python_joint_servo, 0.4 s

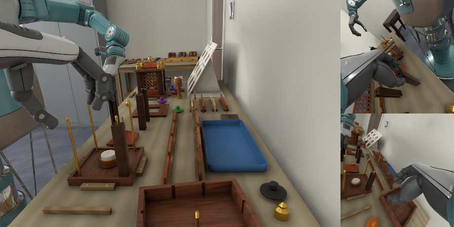R joints 63 78 -64 124 94 -36 2, 423 -206 1058, 2 36 -93, 74 62 26, 47, tips 15 16 124, 24 78 126, 6 78 126. L joints 100 79 -119 125 110 -46 -59, 313 254 952, -1 0 -100, -2 100 0, 25, tips 15 -27 125, 24 -67 125, 6 -67 126. Torso joints 356. Base. Camera 590 -494 1153, -9 94 -34, 100 8 -5
right.servo_j([1.099, 1.354, -1.118, 2.172, 1.649, -0.635, 0.031])
right.gripper.move(0.047)
right.move_thumb(0.015, 0.016, 0.124)
right.move_index(0.024, 0.078, 0.126)
right.move_middle(0.006, 0.078, 0.126)
left.servo_j([1.753, 1.385, -2.081, 2.186, 1.917, -0.801, -1.033])
left.gripper.move(0.025)
left.move_thumb(0.015, -0.027, 0.125)
left.move_index(0.024, -0.067, 0.125)
left.move_middle(0.006, -0.067, 0.126)
torso.move(0.356)
base.move(0.000, 0.000, 0.000)

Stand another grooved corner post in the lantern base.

right.move_index(0.024, 0.079, 0.126)
left.servo_j([1.729, 1.375, -2.088, 2.173, 1.910, -0.776, -1.048])
left.gripper.move(0.004)
left.move_thumb(0.017, -0.051, 0.117)
left.move_index(0.022, -0.054, 0.122)
left.move_middle(0.005, -0.055, 0.121)
